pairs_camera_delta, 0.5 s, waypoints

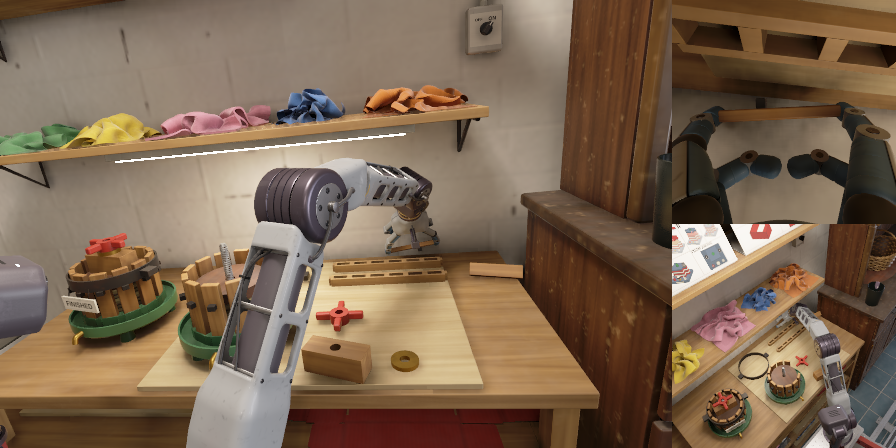R 205 45 1096, 16 50 85, -98 18 7, 115, tips 18 -69 146, 18 62 150, -18 11 108, -18 -11 108. Base. Camera 458, -11 -95 -31

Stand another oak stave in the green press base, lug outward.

position x=-32 y=+14 z=-150 rotation rx=-17.3 ry=-4.0 rz=-11.7 grip=-15 thumb thumb_x=+0 thumb_y=+12 thumb_z=+3 index index_x=+0 index_y=-21 index_z=+3 middle middle_x=+0 middle_y=+0 middle_z=+0 ring ring_x=+0 ring_y=+1 ring_z=+1 | base forward=+0 left=+0 turn_left=+0.0
